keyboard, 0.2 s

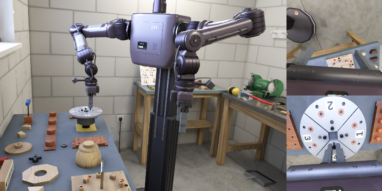R -271 417 1335, 0 100 0, -30 0 95, 9. L 154 299 823, 0 100 -1, -6 -1 -100, 110. Base. Camera 552, 2 25 97, 100 -7 0

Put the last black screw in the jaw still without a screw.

R> f3 x9
